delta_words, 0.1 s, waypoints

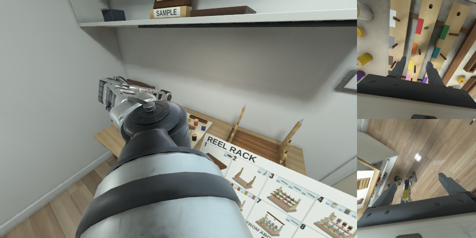R 395 299 -336, 0 100 0, 17 0 -99, 110. L -74 498 588, 0 100 0, 57 0 82, 52. Base. Head 80 37. Camera 563, 0 60 80, 100 0 0

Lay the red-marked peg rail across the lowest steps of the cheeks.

R right 1 away 1 L right 1 down 17 away 1 tipaway 0 B500500500 E500500
